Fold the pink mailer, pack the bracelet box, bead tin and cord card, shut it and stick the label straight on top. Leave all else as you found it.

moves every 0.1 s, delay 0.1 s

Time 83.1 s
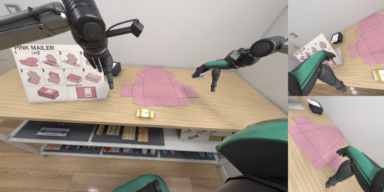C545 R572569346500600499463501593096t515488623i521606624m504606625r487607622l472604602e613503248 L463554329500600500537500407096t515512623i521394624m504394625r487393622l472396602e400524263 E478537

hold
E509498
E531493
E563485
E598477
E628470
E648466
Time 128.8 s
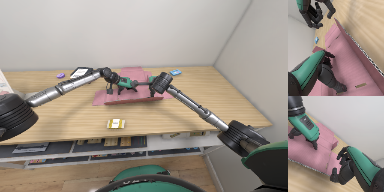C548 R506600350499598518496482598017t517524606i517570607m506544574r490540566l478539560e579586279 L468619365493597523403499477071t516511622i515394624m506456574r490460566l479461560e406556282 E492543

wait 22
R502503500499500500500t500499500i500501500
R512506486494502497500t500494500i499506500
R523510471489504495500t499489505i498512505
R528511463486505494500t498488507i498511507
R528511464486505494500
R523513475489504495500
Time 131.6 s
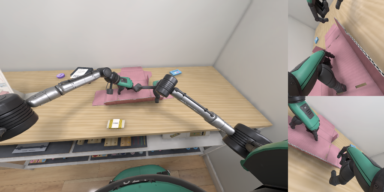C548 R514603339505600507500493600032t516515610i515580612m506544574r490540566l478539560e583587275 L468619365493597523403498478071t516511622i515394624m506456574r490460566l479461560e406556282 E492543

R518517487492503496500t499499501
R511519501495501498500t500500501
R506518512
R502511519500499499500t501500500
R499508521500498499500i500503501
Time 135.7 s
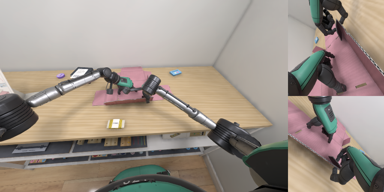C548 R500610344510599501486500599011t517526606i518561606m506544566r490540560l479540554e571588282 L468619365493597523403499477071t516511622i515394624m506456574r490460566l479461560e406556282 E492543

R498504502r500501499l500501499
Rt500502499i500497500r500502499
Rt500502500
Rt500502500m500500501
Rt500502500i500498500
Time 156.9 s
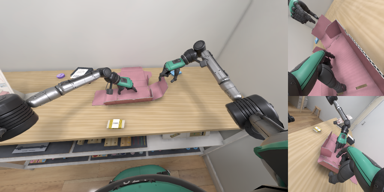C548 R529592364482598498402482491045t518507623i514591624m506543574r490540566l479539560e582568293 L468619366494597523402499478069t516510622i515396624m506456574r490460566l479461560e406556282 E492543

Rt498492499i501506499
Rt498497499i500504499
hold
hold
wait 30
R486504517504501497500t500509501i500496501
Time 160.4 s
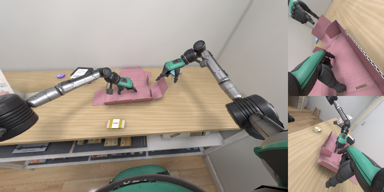C548 R529592364482598498402482491071t515488623i515606624m506543574r490540566l479539560e582568293 L468619366494597523402499478069t516510622i515396624m506456574r490460566l479461560e406556282 E492543

R473508532509502494500t500515502i500490502
R464509541512503492500t500516501i500489501
R465510542513503491500t500513500i500487500
R465510541513503491500t500511500i500488500
R465510541513503492500t500513500i500488500
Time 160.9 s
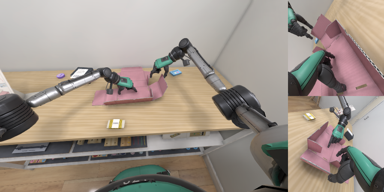C548 R517595379494599514400495492045t515507624i515590625m506543574r490540566l479539560e571564300 L468619365494597523402499478069t516510622i515396624m506456574r490460566l479461560e406556282 E492543

R465510541513503492500t500502500i500487500
R467509539513502492500i500488500
R478507527509501494500t500499500i500495500
Rt500507500i500498500m500500499l500500499
Rt500501500i500498500m499500500l501500500
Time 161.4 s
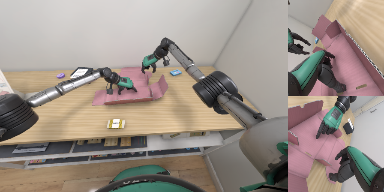C548 R503598395506595532400508496032t515512625i515575625m507543574r490540566l479539560e553555307 L468619365494597523402499478069t516510622i515396624m506456574r490460566l479461560e406556282 E492543

Rt500504500i500495500
Rt500504500m500500501
hold
Rt500505500
Rt500505500
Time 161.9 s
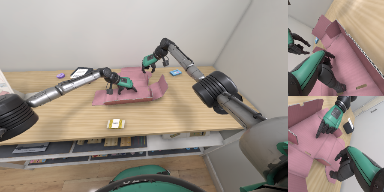C548 R503598396506594533400508496023t515519625i515571625m506543574r490540566l479539560e552555307 L468619365494597523402499478069t516510622i515396624m506456574r490460566l479461560e406556282 E492543

Rt500503499i500497499
Rt500509498i501490498m500500498r500501498l500500498 Li506513504
Rt500502500i500498500m500500499r500501500l499500500
Rt500507499i500495499m500500498r500500499l500500499 Li506513503
Rt500497501i499506501m500500501r500500501l500500501 L497518498i506512503
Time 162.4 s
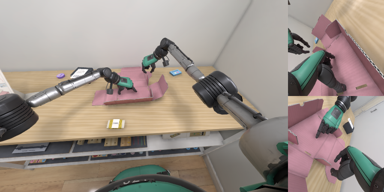C548 R503598396506594533400508496013t515526624i516565625m506543573r490541565l479539559e552555307 L468619366493597523403499478069t516510622i515396624m506456574r490460566l479461560e406556282 E492543

hold
hold
hold
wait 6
Li505513504
hold
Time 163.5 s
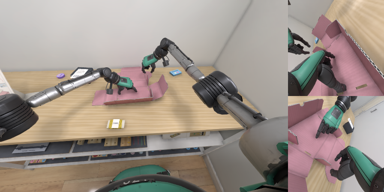C548 R503598396506594533400508496018t515524624i515570625m506543574r490541566l479539560e552555307 L468619366494597523403499478069t516510622i516396624m506456574r490460566l479461560e406556282 E492543

hold
Li505513503
Li505512503
hold
hold
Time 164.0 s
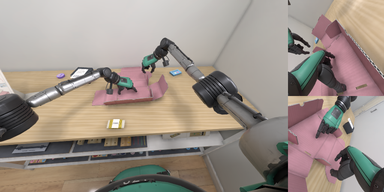C548 R503598396506594533400508496018t515524624i515570625m506543574r490541566l479539560e552555307 L468619366494597523403499478069t516510622i516396624m506456574r490460566l479461560e406556282 E492543

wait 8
R499511503500500501500 Li504513504
R498520503
R498527503 Li504513503
R498524504
R498517503500501500500 Li505512503
hold
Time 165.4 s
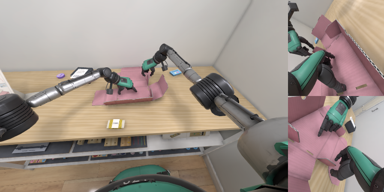C548 R503606396505594533400507496018t515524624i515570625m506543574r490541566l479539560e550557307 L468619365494597523402499478069t516510622i515396624m506456574r490460566l479461560e406556282 E492543

hold
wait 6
Rt500501500
Rt500506500i500496500
hold
Rt500505500i500495500
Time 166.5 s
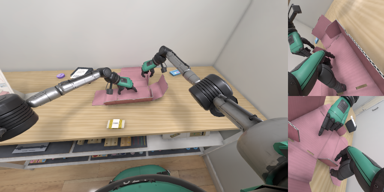C548 R502607396505594533400507497016t515525624i515569625m506543574r490541566l479539560e550558306 L468619366494597523402499478069t516510622i515396624m506456574r490460566l479461560e406556282 E492543

Rt500504500i500495500
Rt500504500i500495500
Rt500504500i501495500
Rt500504500i501495500
Rt500504500i501495500
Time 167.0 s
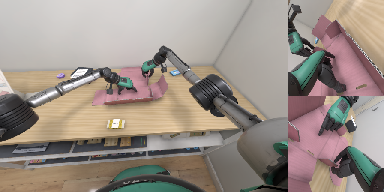C548 R502607396505594533400507497005t515533624i515562625m506543574r490541566l479539560e550558306 L468619366494597523402499478069t516510622i515396624m506456574r490460566l479461560e406556282 E492543

Rt499504500i500495500
Rt499504500i500495500
Rt500504500i500495500
Rt500505500i500495500
Rt500501500
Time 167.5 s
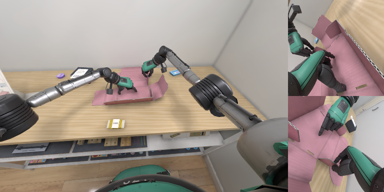C548 R502607396505594533400507497000t515538625i516555626m506543574r490541566l479539560e550558306 L468619366494597523402499478069t516510622i515396624m506456574r490460566l479461560e406556282 E492543

Rt501512495i502487494m500500499r500500499l500500499
Rt503523489i505477488m500500497r500500497l501500497
Rt504531484i506472483
Ri506473484m500500497r500500497
Rt504529486i506472485m500500497r500500497l501500497
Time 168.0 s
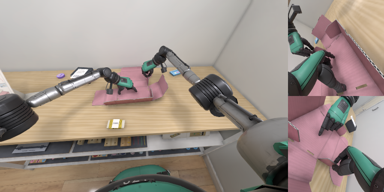C548 R502608396505594533400507497000t515540624i517552625m506543572r490540563l479539557e550558306 L468619365494597523402499478069t516510622i515396624m506456574r490460566l479461560e406556282 E492543

Rm500500497
Rm500500497r500500497
Rm500500497r499500497l500500498
hold
Rm500500497r500501498l500501498
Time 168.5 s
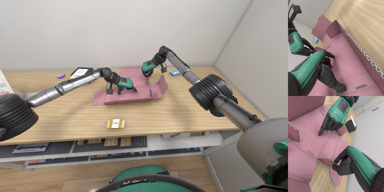C548 R502607396505594533400506497000t515541624i517552625m506544567r490540559l480539554e550558306 L468619365494597523402499478069t516510622i515396624m506456574r490460566l479461560e406556282 E492543

R501501502
R500499500502499499500
R500498496504499498500m500501498r499501499l500501499
R499496493506499497500
R500496490507499497500
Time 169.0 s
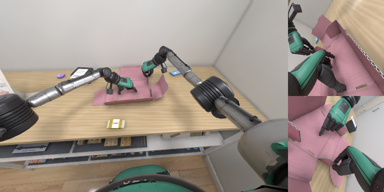C548 R502607395506593536400508496000t515541624i517552625m507544564r490541557l479540552e553560305 L468619365494597523402499478069t516510622i515396624m506456574r490460566l479461560e406556282 E492543

R500496486509498497500t504528486i506472484r500501499l500501499e529517488
R500497483510498497500e532516486
R501499480511498496500
R501502478511499496500 L497518498
R502506477510499497500
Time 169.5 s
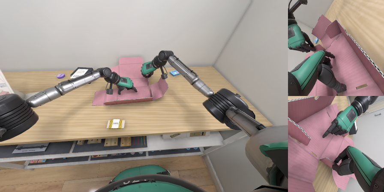C548 R502604388509585551401513496000t514541624i516552625m507545563r490542556l478542551e567569299 L468619365494597523402499478069t516510622i516396624m506456574r490460566l479461560e406556282 E492543

R502509476508498497500
R503513477505498498500
R503516480504499499500
R503519484502499499500
R503520486502499499500
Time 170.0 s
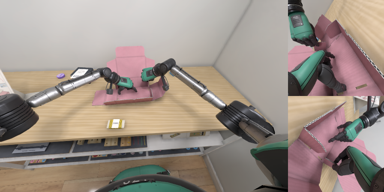C548 R503605378510576564401516496000t514541624i517552625m507545563r490542556l478542551e578575291 L468619366494597523402499478069t516510622i515396624m506456574r490460566l479461560e406556282 E492543

R503521490
R503521493500500499500
R502520496500500499500
R502520498
R502516501t505530486i505474486r500501500
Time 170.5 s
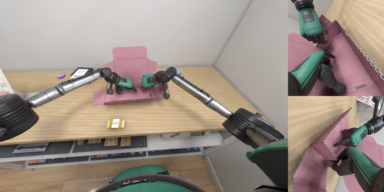C548 R503609372509573568401517496000t515539624i517551625m507545563r490542556l478542551e582578286 L468619366493597523403499478069t515510622i515395624m506456574r490460566l479461560e406557283 E492543

L497519499
R502512504
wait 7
R502513505
R502514505
Rt505531485
Rt504530485i506473485 Li506513504
hold
hold
R502514505
R502515505
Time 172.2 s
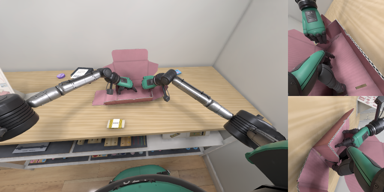C548 R504611371509572569401516496000t514539624i517551625m507545563r490543556l478542551e583578285 L468619366493597523403498478069t515510622i515395624m506456574r490460566l479461560e406557283 E492543

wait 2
R502516505 L497508498497499504500t502492504i504514504
L497497498497497504500t500486502i501514502
L497489497497493503500t500483496i500516500
L496483497497488501500t499490495i499513497
L498481495498483500500t499494492i499508489e486482496
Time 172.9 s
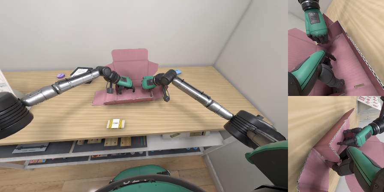C548 R503611370509572568401516496000t514539624i517551624m507545563r490543556l478542551e583578284 L467616363490597520404496471045t516494622i515411625m506456574r490460566l479461560e404555282 E492543

L498482495498480499500i500504492e485481495
L498484495499480499500t500497494i500503493
L497485495498480499500t501490496i501507500m500500499r500500499l500500499
R502515504 L497485495498479498500t500499497i500500498m500500501r499500500l501500500
L497486495498479498500m500500501r500500501
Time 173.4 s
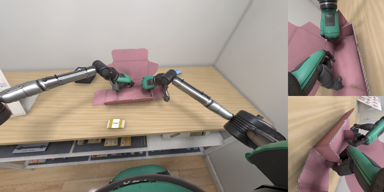C548 R503611370509572568401516496000t514539624i517551624m507545563r490543556l478542551e583578285 L465607360485598514419497441032t516486614i515420616m506456574r490460566l478461559e397547280 E492543

L497488495498479498500m500500501r500500501
L496489494498480499500
L495494492498480499500m500500499
L494498490499480499500
L492502488498479498500
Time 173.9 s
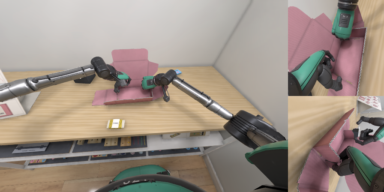C548 R503611370509572568401516496000t514539624i517550624m507545563r490543556l478542551e583579285 L463601355484599507444497417037t515489613i515417614m506456574r490460566l479461560e394544278 E492543

L491503487498479498500
L491503486498479499500e494499495
L491502486499480499500e495498496
L492500486498480499500
L492499486498480498500
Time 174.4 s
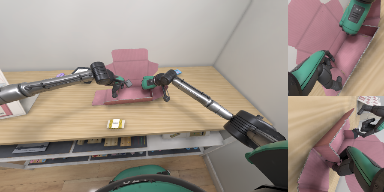C548 R503611370509572568401516496000t514539624i517550624m507545563r490543556l478542551e583578284 L459601347486599501477498403037t515489613i515417614m506456574r490460566l479461560e391544275 E492543

L492498487498479499500
L491499486498479499500
L492499486498480499500
L492499487498481499500
L495499493499488499500
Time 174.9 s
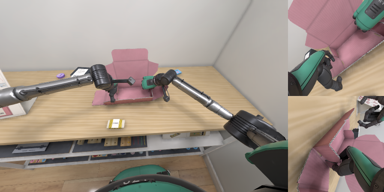C548 R503611370509572568401516496000t514539624i517550624m507545563r490543556l478542551e583578285 L455599338490599494512496401037t515489613i515417614m506456574r490460566l479461560e389545273 E492543

L499501499499495500500
hold
hold
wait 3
L500502504
L500503505
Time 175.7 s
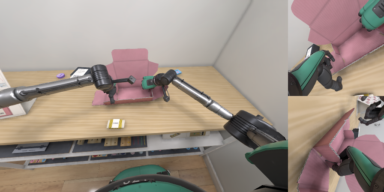C548 R503611370509572568401516496000t514539624i517550624m507545563r490543556l478542551e583578285 L454599336490599493520495402037t515489613i515417614m506456574r490460566l479461560e390545274 E492543

hold
hold
hold
L491505485500497500500e490498490
L482510468500494500500
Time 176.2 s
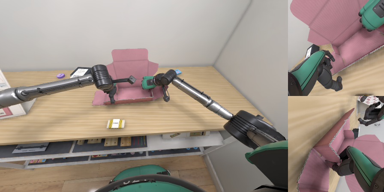C548 R503611370509572568401516496000t514539624i517550624m507545563r490543556l478542551e583578284 L454599337490599493520495402037t515489613i515417614m506456574r490460566l479461560e390545274 E492543

L478515463499492499500
L480518472499494499500
L485521488499496500500
L489523501
L492518513500500500500
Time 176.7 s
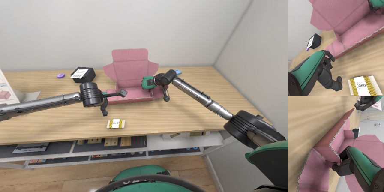C548 R504611370509572568401516496000t514539624i517550624m507545563r490543556l478542551e583579285 L445607323492599492529495404037t515489613i515417614m506456574r490460566l479461560e382547264 E492543

L494511519501501500500
L496508525500502501500
R502515504 L499505528499504501500i501498502e507497510
L503500531500505500500
R503515503 L507497531500506500500
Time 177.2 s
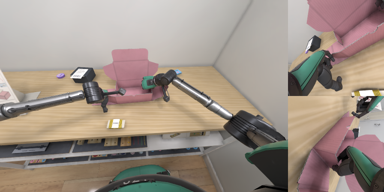C548 R503612370509572568401516496000t513538624i517550624m507545563r490543556l478542551e583579284 L443610332490599495526498404037t515489613i515417615m506456574r490460566l479461560e383549265 E492543

L514498528501507500500
L519498524501507500500i500499500
L524498516501507500500
L525498510501506500500
L517499505501504500500
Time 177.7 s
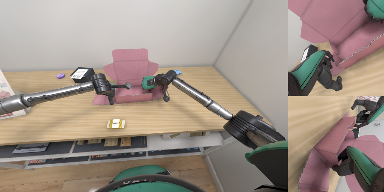C548 R504612371509572569401516496000t513539624i517550624m507545563r490543556l478542551e583579284 L451609343490599497515499401037t515489613i515417615m506456574r490460566l479461560e389549272 E492543

L507500502501502500500
Li500500499
hold
hold
hold
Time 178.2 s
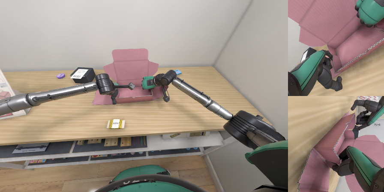C548 R504612371509572569401516496000t513539624i517550624m507545563r490543556l478542551e583579284 L454609343490599499513500401037t515489613i515417614m506456574r490460566l479461560e391549273 E492543

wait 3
L504502501t501495494i501506494
L507502500t502489494i502512494
L510502500499500501500t502489495i502512495e506498507
L510502500t501492498i502509498
L509502501t499504500i501510499
